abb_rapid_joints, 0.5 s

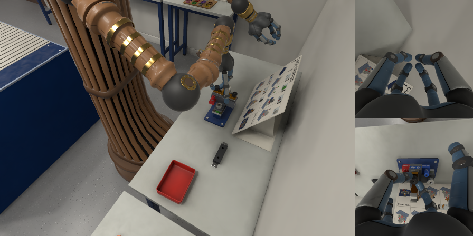R joints 20 65 -99 114 59 -100 57, 501 45 158, 9 -12 -99, 79 62 -1, 18, tips 0 -19 178, 116 0 177, 0 19 178, -120 0 175. L joints 84 75 -115 127 9 -67 -27, 674 460 238, 75 27 -60, -11 95 29, 19, tips 0 19 179, 20 0 179, 0 -19 179, -19 0 179. Torso joints 504. Base. Camera 654 -721 845, -27 57 -78, 90 43 0
T_ROB_R: MoveAbsJ [19.7,65.3,-98.7,113.9,59.4,-99.8,56.9], vmax, fine, tool0;
T_ROB_R: g_MoveTo 18.0;
T_ROB_R: Set_thumb [0.0,-18.5,178.3];
T_ROB_R: Set_index [116.5,0.2,176.6];
T_ROB_R: Set_middle [0.5,19.1,178.3];
T_ROB_R: Set_ring [-119.7,-0.1,175.3];
T_ROB_L: MoveAbsJ [83.7,74.8,-114.6,127.0,9.0,-67.4,-27.0], vmax, fine, tool0;
T_ROB_L: g_MoveTo 19.3;
T_ROB_L: Set_thumb [0.0,19.5,179.0];
T_ROB_L: Set_index [20.1,-0.2,179.2];
T_ROB_L: Set_middle [0.0,-19.4,179.0];
T_ROB_L: Set_ring [-19.3,-0.2,179.3];
Set_torso [504.4];
Set_base [0.0,0.0,0.0];

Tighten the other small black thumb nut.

T_ROB_R: MoveAbsJ [20.4,67.4,-101.0,115.8,58.6,-96.7,45.6], vmax, fine, tool0;
T_ROB_R: g_MoveTo 20.4;
T_ROB_R: Set_thumb [0.0,-19.6,178.3];
T_ROB_R: Set_index [116.5,0.2,176.3];
T_ROB_R: Set_middle [0.5,20.2,178.4];
T_ROB_R: Set_ring [-119.3,-0.1,175.9];
T_ROB_L: Set_thumb [0.0,20.3,178.8];
T_ROB_L: Set_index [19.9,0.7,179.2];
T_ROB_L: Set_middle [0.1,-19.8,179.2];
T_ROB_L: Set_ring [-19.4,-0.2,179.2];
Set_base [-0.1,0.0,0.0];
